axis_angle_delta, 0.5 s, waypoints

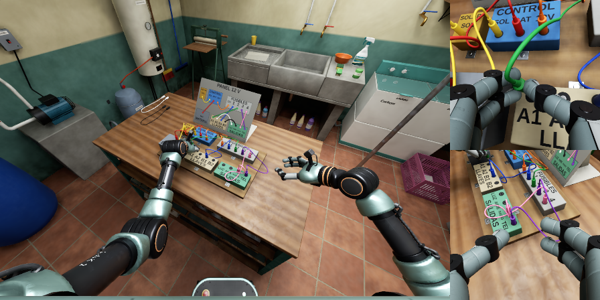R 502 -221 241, 63 52 -57, 64 -77 0, 32, tips 0 -25 146, 12 24 147, -12 24 147. L 738 172 111, 72 -12 -68, -40 -87 -27, 1, tips 0 6 144, 12 -12 147, -12 -11 147. Base. Head 0 48. Camera 133 -1 747, 67 0 -74, 0 -100 0

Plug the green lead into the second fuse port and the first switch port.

right position: -0.1 0.0 0.0; gripper: 3.2; thumb: 0.0 0.0 0.0; index: 0.0 0.0 0.0; middle: 0.0 0.0 0.0
left position: -0.5 -0.1 2.4; rotation: -0.11 0.99 0.01 1.3; gripper: 0.0; thumb: 0.0 -1.4 -0.7; index: 0.0 1.6 -0.7; middle: 0.0 1.5 -0.6
base: 0.0 0.0 0.0
